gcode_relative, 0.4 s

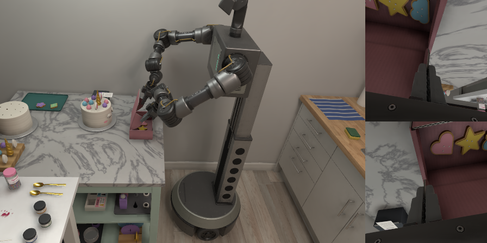R 526 -160 967, 38 1 -93, -8 100 -2, 2. L 518 41 971, 66 -1 -75, 3 100 1, 2. Base. Camera 455 1387 1953, -11 -80 -59, -99 6 10

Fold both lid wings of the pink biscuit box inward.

T1 G91 G1 X-10.9 Y0.6 Z-12.1 A0.7 B-8.8 C-1.2 S26.1
T2 G91 G1 X-11.3 Y-0.7 Z-12.9 A-0.1 B-8.7 C1.1 S0.0
